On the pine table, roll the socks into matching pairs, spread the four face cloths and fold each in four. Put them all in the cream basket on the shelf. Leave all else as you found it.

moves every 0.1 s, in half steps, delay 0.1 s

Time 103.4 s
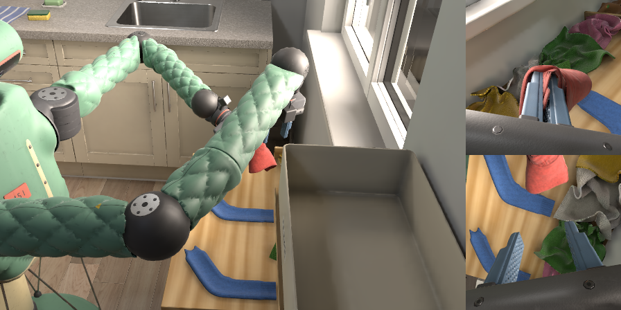C534 R527664512492598516589500545050e464638399 L521687536573529438432541440003e413668676

R497498497496502499500 L504488509447478547500
R496496499496502499500 L502490509447478547500
R496498499498504500500 L502490507450480543500
R499498498499504498500 L502490507448478543500
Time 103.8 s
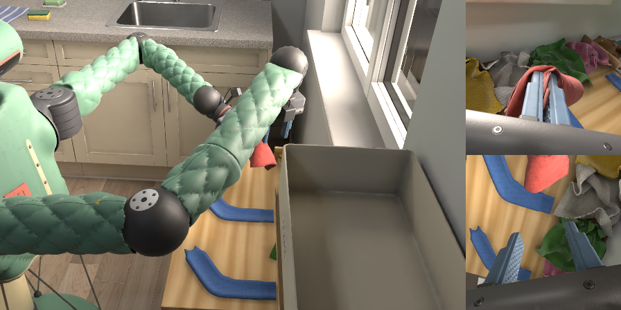C534 R527664512493599513590501544050e464636400 L522685538573530438439488422003e412669676

R499496498499502498500 L504490507448478543500
R498496500496502499500 L502490509450478543500
L502488509450480543500
R496496499499502498500 L502488509449478541500
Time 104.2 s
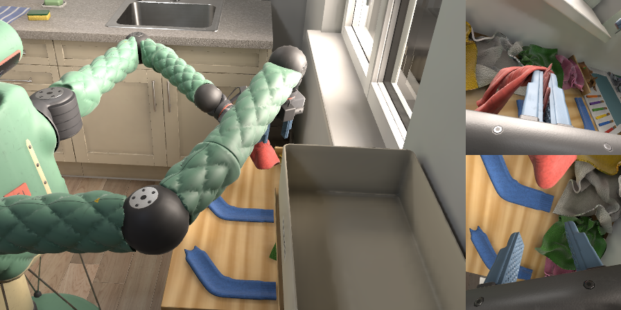C534 R528664511494599512591500542050e464635401 L523684540573530438458448425003e411669677

R497496497499502498500 L504490507448478543500
R499496496497502497500 L502494507450478545500
R499498498496502499500 L502498509455480549500
R498498500498502500500 L501502513459480550500e502504499
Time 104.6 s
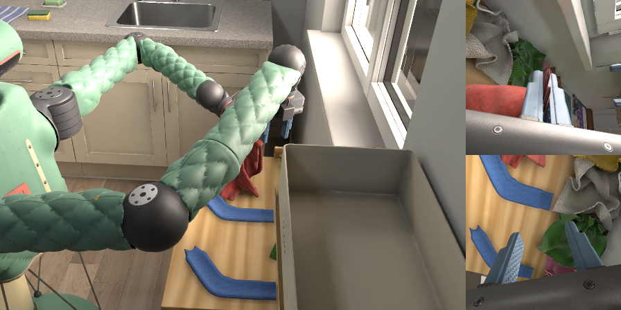C534 R528664511496599510591500541050e464634401 L524683542573531439491416447003e410669677

R498498500498502500500 L501506513458478554500e502506499
R498496500498504500500 L499506512459476552500e504504499
R496496499497504497500 L499504512461478552500e505498497
R497498497 L499504512460478554500e507498496
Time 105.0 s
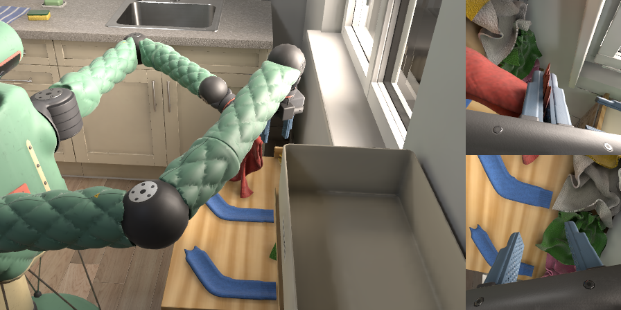C534 R528664511496600508592501539050e463634402 L525684545569539439530408476003e409670677

R497498497498502500500 L500504510462478553500e509500498
R499498498498502500500 L500506510462476553500
R498496500496502499500 L499506512462476553500
R498496500497502497500 L497504512464476553500
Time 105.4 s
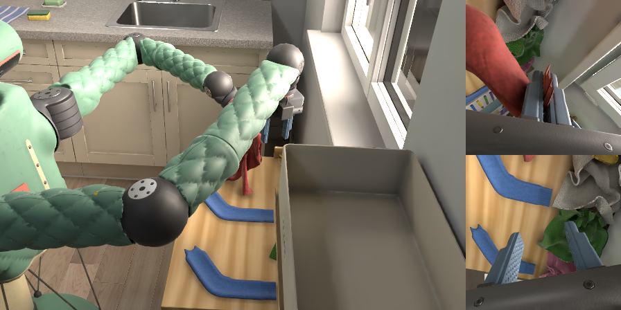C534 R528664511497600506593500537050e463633402 L525686547563547438565425509003e409670677

L498502510464476555500
R499496498498502500500 L498502508464476555500
R499496498498504500500 L498504510466476556500
L496502507476484539500
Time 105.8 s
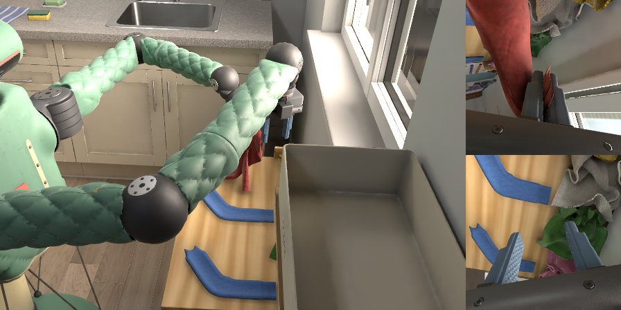C534 R528664511498600504593500536050e463632403 L525687550554553435584461538003e410670677

R496498499 L497498503487492518500
L499496498497498503500
hold
hold
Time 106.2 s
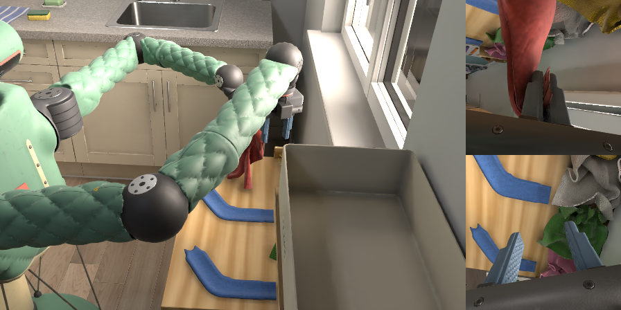C534 R528665512498600504594500535050e463631403 L525688551549555432586481547003e410669677

R498496500498500500500 L493510496499502504500
R498496500496502499500 L487526493496504507500
R498496500497502497500 L485538492496504509500
R496498499497502497500 L483544492497504512500
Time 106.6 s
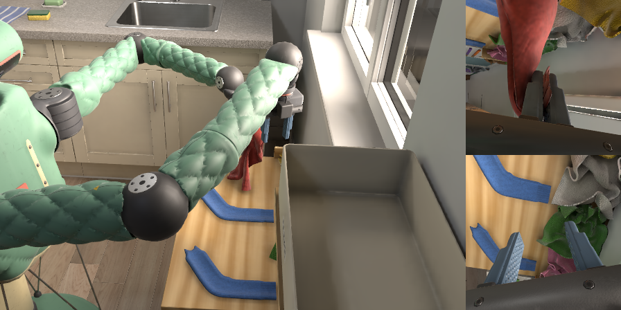C534 R528664512499600502594501534050e463631404 L525691550547556431587484546003e410669677

R496498499 L480544489497504512500
R498498501498502500500 L478542488495504511500
R499502506 L474540488
R496508516500502500497 L470538487499502506500
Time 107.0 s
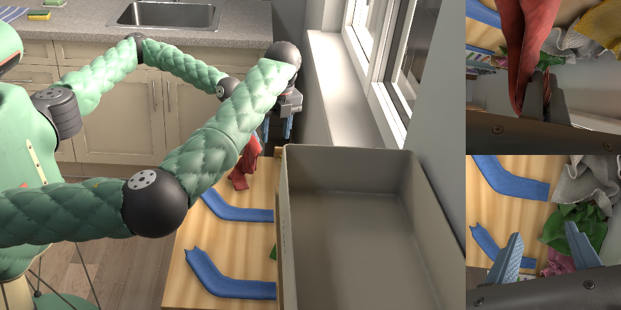C534 R528665512500600500594500533050e463630404 L521701549540557429589492544003e409670677

R495516528500500500497 L463538485499502506500
R497522538e507514531 L456538485499502506500e494510501
R497526547e514518553 L452536484497502503500
R497530553 L447538481497502505500e491508504
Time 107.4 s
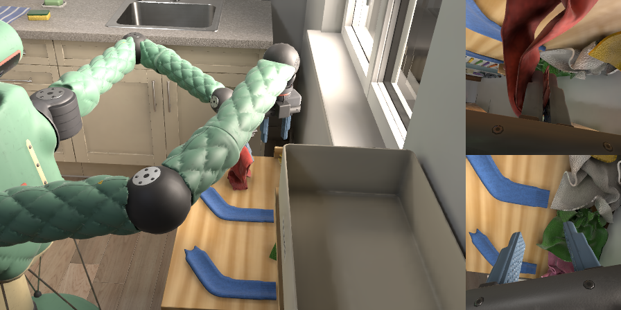C534 R528669518500600500595500533047e465631411 L514710546537558427590496543003e406671678

R496536557 L443540480499502506500
R497532555 L447530481499504506500
R498532551500502498497 L450528484497504505500
R497528547 L456524485497502505500
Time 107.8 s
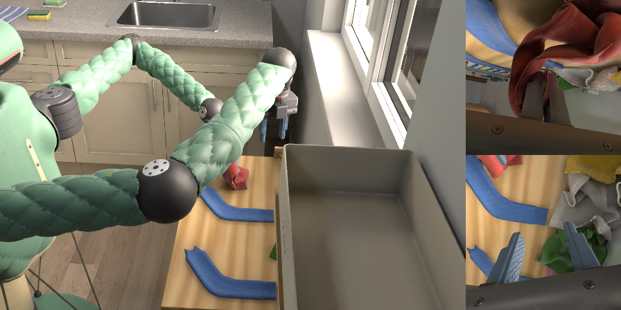C534 R528676529500600500595500533047e466634419 L504717542534558426591499542003e404671678

R497522536 L464520487499502506500
R497516528 L472514489499502506500
R499506514
R497500505 L493500496
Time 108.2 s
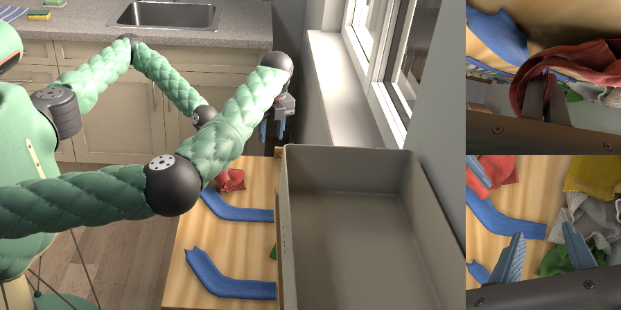C534 R528681537500600500595500532044e468637426 L497722540531557424591504540003e402671679

hold
hold
hold
hold
R495494488 L500482502
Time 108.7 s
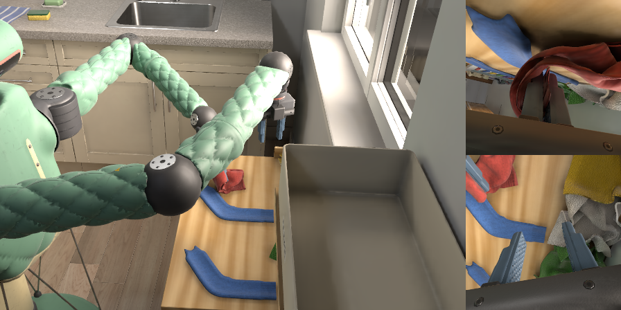C534 R528682538500600500595500532044e468637427 L496723540531557424592504540003e402671679

R494492476 L501466506
R492490465 L502452511
R489490460 L503446513
R490490458 L504442515
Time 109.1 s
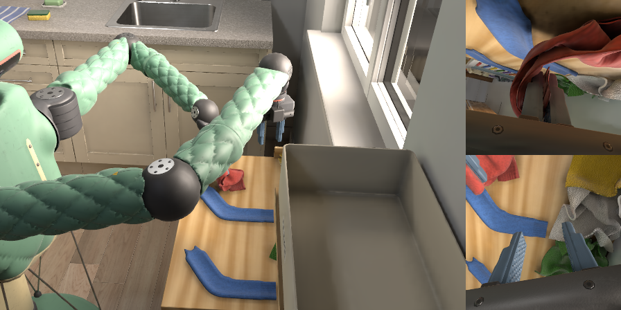C534 R527681533500600500595500532044e467637422 L497716542531558424591504540003e400671679

R489490460 L503438515e489510502
R489490462 L502436511
R486492464 L500436508
R484492465 L497434505501502496500
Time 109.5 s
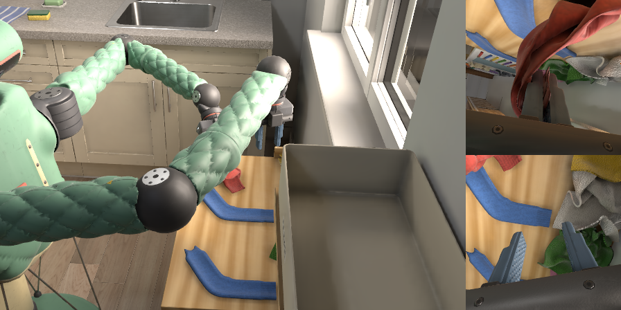C534 R525679525500600500595499532044e466636414 L498704545531557424591504540003e396672680

R479492466 L493428504504504493500
R473492469 L486426505504504491500
R468492470 L481422504504504491500
R469492474 L477424503502504490500e493508502
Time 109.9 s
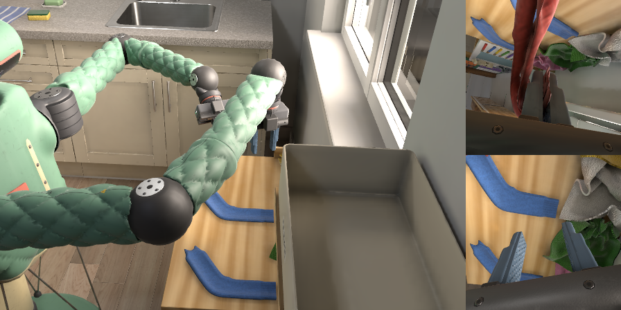C534 R521679518500600500595499532044e465636406 L496689547532558425592498538003e395672680

R471494476 L477428501503504488500e500512498
R476496482 L481442502505504489500e505506497
R484496488 L485456501504504491500
R491498494 L488472499
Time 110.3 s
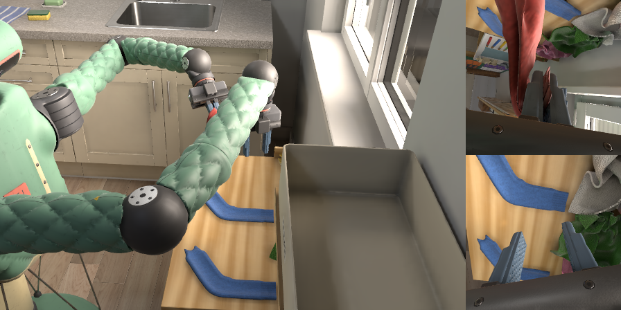C534 R516678514500600500595499532044e463635400 L492676547535558426593490536003e393674680

L490482498500502498500
L494486499
L494490499
R497496497
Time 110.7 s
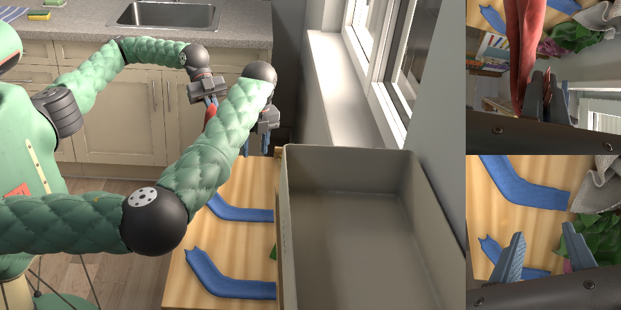C534 R516678514500600500595500532044e463635399 L491673547535557426593488535003e393674680

hold
hold
hold
hold
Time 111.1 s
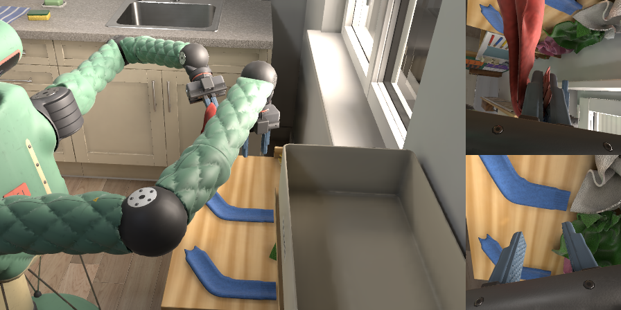C534 R515678514500600500595500532044e463635399 L491673547535557426593488535003e393674680

hold
L504492499509508482500
L511490498516516461500
L515488497518520453500
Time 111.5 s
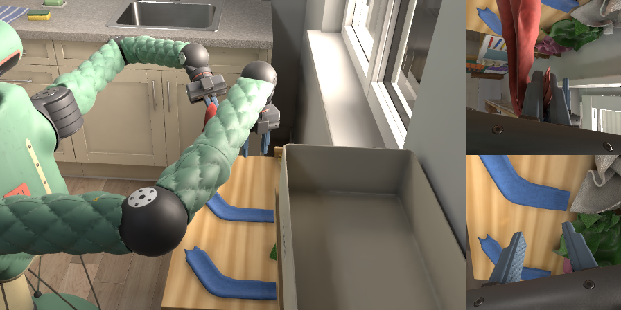C534 R516678514500600500595500532044e463635399 L492672547537557427593479531003e393674680

L517488498518520451500
L521486499518518451500
L521484497520518451500
L521484497520518451500e511504497
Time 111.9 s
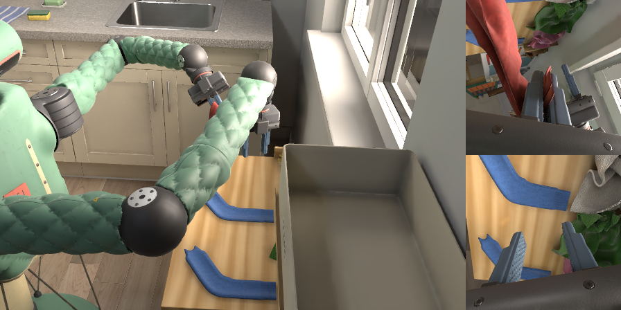C534 R516678514500600500595500532044e463635399 L496670547546552428582445513003e393674680

L521484497520520451500e508508500
L519484498518520451500
L517484498518518453500
L515484497522516452500
